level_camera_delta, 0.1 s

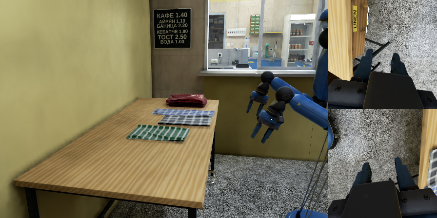R 531 426 1555, -30 95 6, -93 -31 22, 50. L 427 436 1152, -41 91 10, 88 42 -21, 40. Base. Camera 1359, 0 25 97, 100 2 0

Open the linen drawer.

R500508500 L500508500
